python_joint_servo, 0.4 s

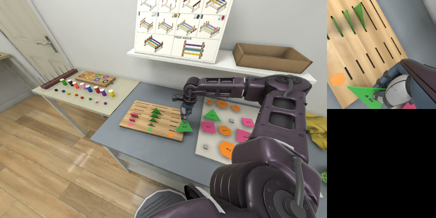R joints 104 74 -118 112 -94 74 -117, 381 -303 90, -53 25 -81, 73 -35 -58, 0, tips 12 33 104, 19 43 105, 4 43 105, -8 36 47, -19 35 43. Torso joints 637. Base. Head -28 47. Camera 122 -40 558, 60 -32 -73, -47 -88 0
arm.servo_j([1.818, 1.292, -2.067, 1.956, -1.632, 1.300, -2.039])
arm.gripper.move(0.000)
arm.move_thumb(0.012, 0.033, 0.104)
arm.move_index(0.019, 0.043, 0.105)
arm.move_middle(0.004, 0.043, 0.105)
arm.move_ring(-0.008, 0.036, 0.047)
arm.move_little(-0.019, 0.035, 0.043)
torso.move(0.637)
base.move(0.000, 0.000, 0.000)
head.move(-0.489, 0.819)

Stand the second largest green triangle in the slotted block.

arm.servo_j([1.824, 1.235, -2.043, 1.902, -1.616, 1.308, -2.015])
arm.move_thumb(0.012, 0.043, 0.101)
arm.move_index(0.018, 0.037, 0.103)
arm.move_middle(0.005, 0.038, 0.104)
arm.move_little(-0.018, 0.035, 0.043)
base.move(0.000, 0.000, -0.001)
head.move(-0.491, 0.819)
